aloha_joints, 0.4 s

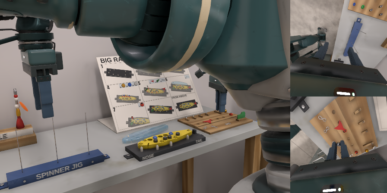R joints 55 64 -67 107 -107 86 -31, 418 -320 67, 0 0 -100, 95 -32 0, 13. L joints 120 81 -116 132 -84 89 -40, 323 316 201, 0 0 -100, 100 0 0, 63. Torso joints 429. Base. Camera -233 405 341, 83 -50 -23, -52 -85 -3
[2.088, 1.407, -2.023, 2.296, -1.473, 1.562, -0.698, 0.57, 0.957, 1.119, -1.167, 1.870, -1.862, 1.494, -0.537, 0.12, 0.429, 0.000, 0.000, 0.000]

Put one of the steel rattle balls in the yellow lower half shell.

[2.088, 1.408, -2.022, 2.296, -1.473, 1.562, -0.698, 0.57, 0.990, 0.892, -1.203, 1.952, -1.937, 1.606, -0.316, 0.09, 0.429, 0.000, 0.000, 0.000]
